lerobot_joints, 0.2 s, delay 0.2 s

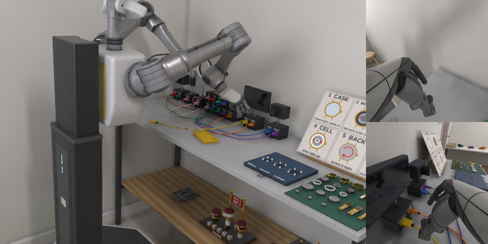R joints 110 32 -117 88 -103 81 -5, 685 -131 98, 51 3 -86, 6 -100 0, 22, tips 15 24 122, 17 78 123, 7 47 77, -11 43 68. L joints 115 48 -122 115 -71 98 51, 439 277 155, 32 49 -81, 84 -55 0, 18, tips 16 -27 123, 17 -74 124, 7 -47 80, -11 -43 71. Torso joints 634. Base. Camera -717 -1392 655, 60 73 -32, 78 -62 6
{"right_j1.pos": 109.8, "right_j2.pos": 32.0, "right_j3.pos": -116.5, "right_j4.pos": 88.0, "right_j5.pos": -102.7, "right_j6.pos": 81.3, "right_j7.pos": -5.0, "right_grip.pos": 21, "right_thumb_x.pos": 15.4, "right_thumb_y.pos": 24.4, "right_thumb_z.pos": 122.2, "right_index_x.pos": 17.0, "right_index_y.pos": 78.1, "right_index_z.pos": 123.4, "right_middle_x.pos": 6.9, "right_middle_y.pos": 46.8, "right_middle_z.pos": 76.8, "right_ring_x.pos": -10.7, "right_ring_y.pos": 43.4, "right_ring_z.pos": 68.1, "left_j1.pos": 114.6, "left_j2.pos": 48.4, "left_j3.pos": -121.8, "left_j4.pos": 115.1, "left_j5.pos": -71.0, "left_j6.pos": 98.2, "left_j7.pos": 51.2, "left_grip.pos": 17, "left_thumb_x.pos": 15.8, "left_thumb_y.pos": -27.2, "left_thumb_z.pos": 122.7, "left_index_x.pos": 17.3, "left_index_y.pos": -74.5, "left_index_z.pos": 123.7, "left_middle_x.pos": 7.0, "left_middle_y.pos": -47.3, "left_middle_z.pos": 80.2, "left_ring_x.pos": -10.8, "left_ring_y.pos": -43.2, "left_ring_z.pos": 71.0, "t1.pos": 633.5, "forward.pos": 0.0, "left.pos": 0.0, "turn_left.pos": 0.0}

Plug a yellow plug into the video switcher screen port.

{"right_j1.pos": 117.6, "right_j2.pos": 48.9, "right_j3.pos": -118.6, "right_j4.pos": 106.3, "right_j5.pos": -111.7, "right_j6.pos": 72.5, "right_j7.pos": -13.4, "right_grip.pos": 22, "right_thumb_x.pos": 15.7, "right_thumb_y.pos": 24.0, "right_thumb_z.pos": 122.5, "right_index_x.pos": 16.3, "right_index_y.pos": 78.9, "right_index_z.pos": 122.7, "right_middle_x.pos": 6.9, "right_middle_y.pos": 46.5, "right_middle_z.pos": 79.0, "right_ring_x.pos": -11.3, "right_ring_y.pos": 44.1, "right_ring_z.pos": 70.4, "left_j1.pos": 109.4, "left_j2.pos": 42.1, "left_j3.pos": -121.0, "left_j4.pos": 107.7, "left_j5.pos": -61.3, "left_j6.pos": 95.3, "left_j7.pos": 61.9, "left_grip.pos": 17, "left_thumb_x.pos": 15.9, "left_thumb_y.pos": -27.0, "left_thumb_z.pos": 122.7, "left_index_x.pos": 17.6, "left_index_y.pos": -74.0, "left_index_z.pos": 123.6, "left_middle_x.pos": 7.0, "left_middle_y.pos": -47.3, "left_middle_z.pos": 80.3, "left_ring_x.pos": -10.8, "left_ring_y.pos": -43.1, "left_ring_z.pos": 70.3, "t1.pos": 634.1, "forward.pos": 0.0, "left.pos": 0.0, "turn_left.pos": 0.0}
